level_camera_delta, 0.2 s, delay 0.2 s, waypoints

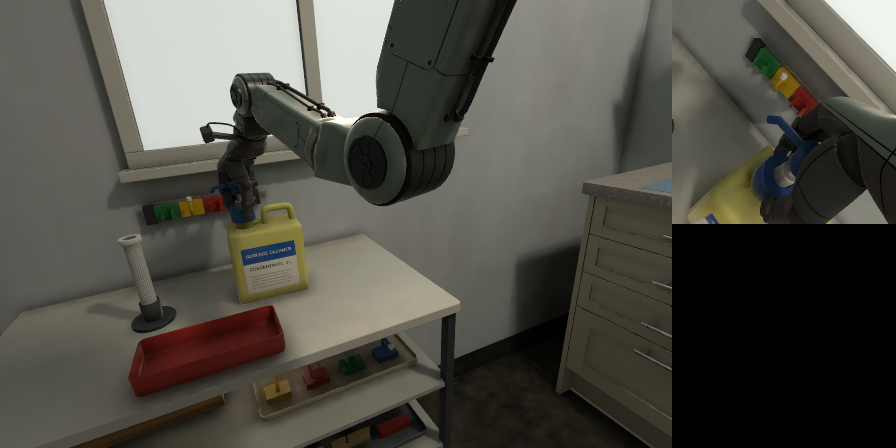R -231 199 730, 1 100 1, -62 0 79, 47, tips 20 22 149, 31 88 150, 8 88 150, -14 50 70. Camera 414, -3 33 94, 100 8 0

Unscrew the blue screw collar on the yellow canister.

R501499500499442501485t501514498i499490499m500492498r500501498
